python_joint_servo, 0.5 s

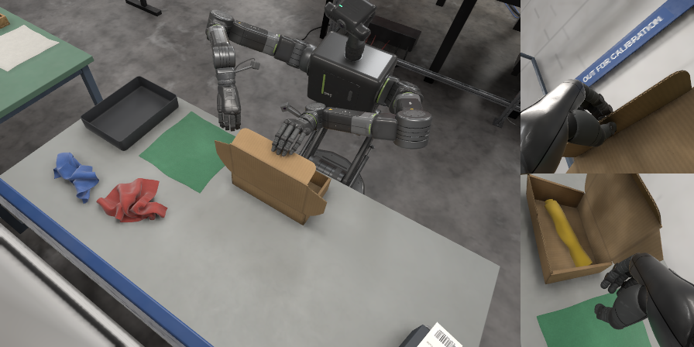R joints -47 118 77 107 109 -64 1, 493 -222 1005, 0 0 -100, 71 70 0, 25, tips 15 27 124, 21 67 125, 4 67 125, -13 67 121, -28 69 109. L joints 126 18 -110 116 3 -96 109, 586 7 1104, 93 0 -36, -36 0 -93, 0, tips 15 -41 124, 22 -54 125, 4 -54 126, -13 -54 122, -29 -55 110. Torso joints 174. Base. Camera 1175 321 1883, -50 -31 -80, -56 83 3
right.servo_j([-0.817, 2.067, 1.347, 1.865, 1.903, -1.119, 0.013])
right.gripper.move(0.025)
right.move_thumb(0.015, 0.027, 0.124)
right.move_index(0.021, 0.067, 0.125)
right.move_middle(0.004, 0.067, 0.125)
right.move_ring(-0.013, 0.067, 0.121)
right.move_little(-0.028, 0.069, 0.109)
left.servo_j([2.196, 0.323, -1.918, 2.029, 0.058, -1.670, 1.903])
left.gripper.move(0.000)
left.move_thumb(0.015, -0.041, 0.124)
left.move_index(0.022, -0.054, 0.125)
left.move_middle(0.004, -0.054, 0.126)
left.move_ring(-0.013, -0.054, 0.122)
left.move_little(-0.029, -0.055, 0.110)
torso.move(0.174)
base.move(0.000, 0.000, 0.000)

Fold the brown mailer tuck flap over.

right.gripper.move(0.026)
right.move_thumb(0.015, 0.026, 0.124)
right.move_index(0.021, 0.067, 0.126)
right.move_middle(0.004, 0.068, 0.126)
right.move_little(-0.028, 0.070, 0.109)
left.servo_j([2.112, 0.273, -2.037, 1.969, -0.201, -1.772, 1.986])
left.move_thumb(0.017, -0.050, 0.120)
left.move_index(0.021, -0.049, 0.123)
left.move_middle(0.004, -0.049, 0.124)
left.move_ring(-0.012, -0.050, 0.121)
left.move_little(-0.029, -0.053, 0.109)
